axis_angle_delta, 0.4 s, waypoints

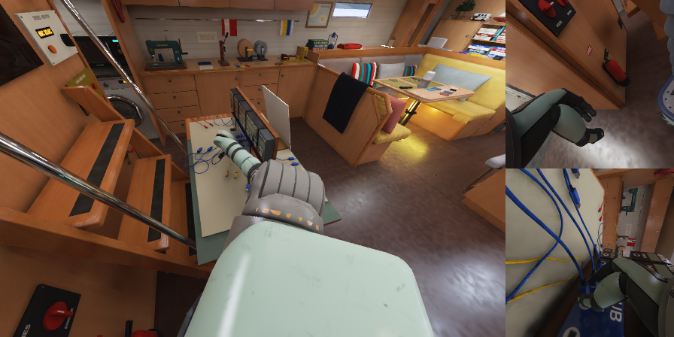R 304 -786 907, -50 -45 -74, 65 -76 2, 5, tips 13 27 105, 14 51 106, 5 38 53. L 134 340 609, 0 -1 -100, -99 17 -1, 22, tips 12 -22 104, 18 -57 105, 4 -57 105. Base. Head -73 44. Camera 31 -80 1485, 19 -69 -70, -96 -29 3

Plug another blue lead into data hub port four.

right position: -0.6 -0.5 0.0; rotation: -0.93 0.35 0.09 0.1; gripper: 0.0; thumb: 0.1 1.0 -0.3; index: 0.1 -1.0 -0.3; middle: 0.0 0.0 0.0
left position: 0.0 0.0 0.0; rotation: -0.86 0.51 -0.04 0.1; gripper: 2.3; thumb: 0.0 0.0 0.0; index: 0.0 -0.1 0.0
base: 0.0 0.0 0.0
head: 0.0 -0.1
